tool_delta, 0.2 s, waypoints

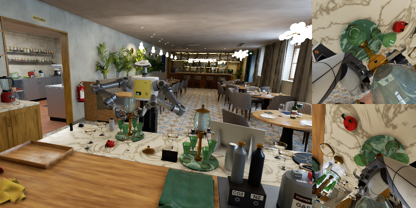R -265 468 1680, 95 -1 -32, 1 100 1, 26, tips 15 29 134, 26 71 136, 7 72 135, -11 47 60. L -210 468 1792, -94 6 32, -5 -100 3, 26, tips 15 -28 134, 26 -70 136, 6 -70 135, -11 -46 60. Base. Camera 702, 1 21 98, 100 -3 0

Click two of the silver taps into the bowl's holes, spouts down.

R500500501500500500485t502521494i498488497m499488496r500499500 L499501500500500500485t502479494i498513496m500511496r500500500 B500500500
